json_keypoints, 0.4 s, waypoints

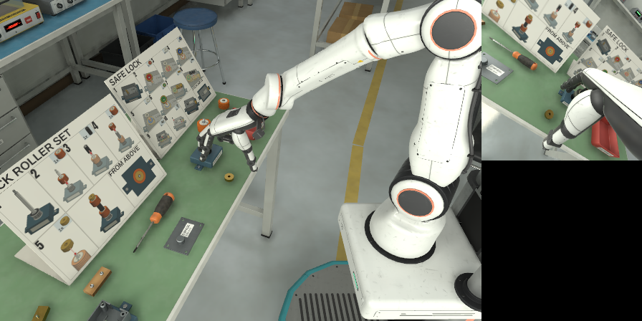R 499 -257 904, 0 0 -100, 94 -34 0, 136, tips 21 -15 175, 33 145 178, 9 147 178, -14 57 94, -30 56 85. Camera 463 539 1654, 0 -73 -69, -100 0 0
{"arm": {"points": [498.5, -257.3, 1024.2, 425.3, -230.3, 904.1, 572.1, -284.1, 904.3], "thumb": [21.4, -15.3, 175.2], "index": [33.3, 144.6, 178.3], "middle": [8.8, 147.2, 178.3], "ring": [-13.9, 57.0, 93.8], "little": [-30.2, 55.6, 84.8]}}

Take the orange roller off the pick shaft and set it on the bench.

{"arm": {"points": [499.7, -257.8, 1037.5, 428.6, -231.1, 917.4, 571.0, -284.1, 917.5], "thumb": [21.4, -5.9, 177.0], "index": [33.6, 142.6, 178.4], "middle": [9.1, 144.6, 178.3], "ring": [-13.9, 57.1, 94.0], "little": [-30.3, 55.3, 84.2]}}
